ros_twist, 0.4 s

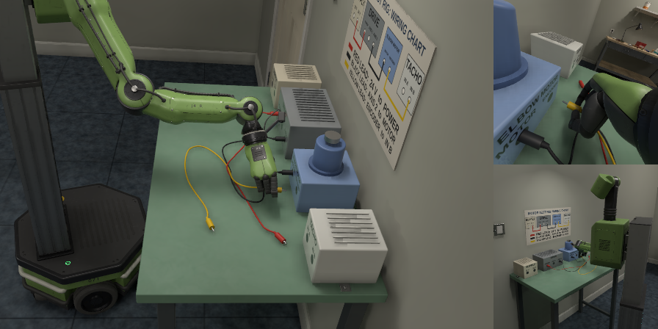R 458 -662 34, 25 -19 -95, -31 -95 11, 3, tips 17 34 106, 18 58 107, 6 45 63, -10 43 56. Base. Camera -40 -1515 857, 35 72 -60, 92 -37 9

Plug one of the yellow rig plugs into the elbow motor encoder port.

twist: {linear: {x: 0.011, y: -0.002, z: 0.000}, angular: {x: 0.00, y: -0.02, z: 0.04}}
gripper: {position: 0.000}
thumb: {thumb_x: 0.000, thumb_y: 0.000, thumb_z: 0.000}
index: {index_x: 0.000, index_y: 0.000, index_z: 0.000}
middle: {middle_x: 0.000, middle_y: 0.000, middle_z: 0.000}
ring: {ring_x: 0.000, ring_y: 0.000, ring_z: 0.000}
cmd_vel: {linear: {x: 0.000, y: 0.000}, angular: {z: 0.000}}
